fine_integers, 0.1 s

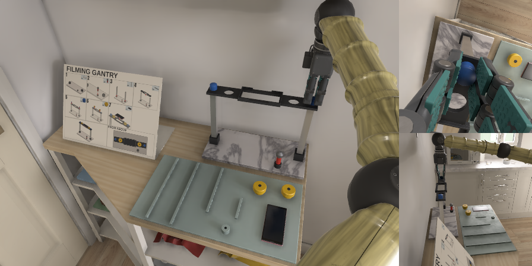R 989 -147 280, 1 0 -100, -97 -26 0, 20. Camera 232 -277 765, 61 44 -66, 56 -83 -5
98925,-14691,27979,24951,-19088,106,1957

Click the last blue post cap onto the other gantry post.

99078,-14771,26855,24911,-19064,13,27
